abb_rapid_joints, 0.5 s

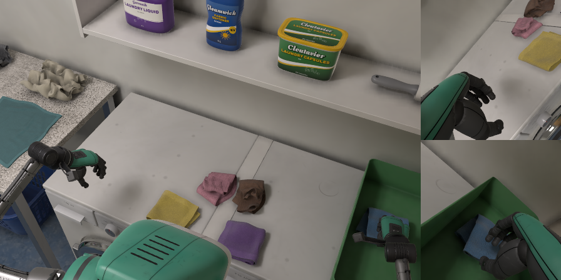R joints 94 102 -80 106 80 -40 16, 527 -514 920, 25 -2 -97, 96 -9 25, 27, tips 15 26 124, 21 68 125, 4 68 125, -12 68 121, -27 71 109. L joints 98 98 -63 115 107 -73 -11, 450 376 1006, 1 -1 -100, -87 50 -1, 38, tips 15 -20 125, 21 -73 125, 4 -73 125, -13 -73 122, -27 -75 110. Torso joints 160. Base. Camera -271 -184 2066, 67 17 -72, 25 -97 0
T_ROB_R: MoveAbsJ [94.1,101.8,-79.5,106.4,80.0,-40.2,15.7], vmax, fine, tool0;
T_ROB_R: g_MoveTo 26.7;
T_ROB_R: Set_thumb [15.2,26.3,124.0];
T_ROB_R: Set_index [20.8,67.8,125.5];
T_ROB_R: Set_middle [4.1,68.1,125.2];
T_ROB_R: Set_ring [-12.1,68.3,121.2];
T_ROB_R: Set_little [-27.2,70.5,109.4];
T_ROB_L: MoveAbsJ [98.4,97.7,-62.5,114.6,107.2,-73.0,-10.6], vmax, fine, tool0;
T_ROB_L: g_MoveTo 38.0;
T_ROB_L: Set_thumb [14.9,-20.3,124.7];
T_ROB_L: Set_index [20.8,-73.2,125.4];
T_ROB_L: Set_middle [4.2,-73.5,125.5];
T_ROB_L: Set_ring [-12.7,-73.0,121.9];
T_ROB_L: Set_little [-27.3,-75.4,109.6];
Set_torso [160.3];
Set_base [0.0,0.0,0.0];

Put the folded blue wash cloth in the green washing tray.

T_ROB_R: MoveAbsJ [92.9,102.9,-81.9,106.9,81.6,-33.9,12.4], vmax, fine, tool0;
T_ROB_R: g_MoveTo 27.1;
T_ROB_R: Set_thumb [15.4,25.9,124.1];
T_ROB_R: Set_index [20.8,68.1,125.4];
T_ROB_R: Set_middle [4.1,68.3,125.3];
T_ROB_R: Set_ring [-12.2,68.2,121.2];
T_ROB_R: Set_little [-27.3,70.6,109.4];
T_ROB_L: g_MoveTo 37.6;
T_ROB_L: Set_thumb [15.0,-19.7,124.5];
T_ROB_L: Set_index [20.8,-73.2,125.3];
T_ROB_L: Set_middle [4.4,-73.7,125.7];
T_ROB_L: Set_ring [-12.6,-73.0,121.8];
T_ROB_L: Set_little [-27.3,-75.6,109.6];
